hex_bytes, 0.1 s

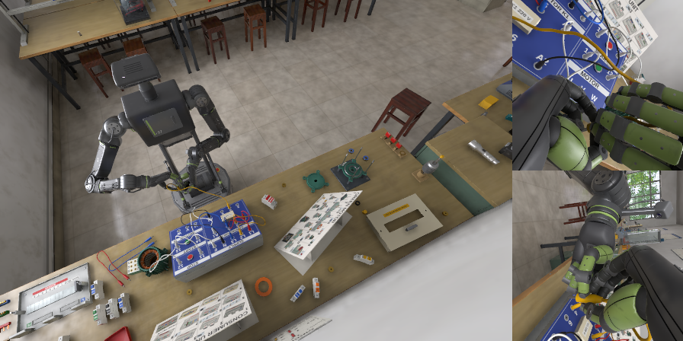R -441 1034 525, 62 74 -27, 57 -18 80, 11, tips 15 34 124, 21 62 126, 4 60 125, -13 58 122, -28 62 109. L -443 1054 518, -74 15 -66, -68 -22 70, 0, tips 15 -36 105, 19 -56 108, 6 -45 63, -10 -43 56, -22 -42 51. Base. Camera 2018, -4 86 51, 100 4 0

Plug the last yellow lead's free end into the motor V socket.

800800800800800800F517FA7F48017FF7EF8028007EF8008007EA8008007EF800800800800800800800FFF800800800800800800800800800800800800800800800800800800
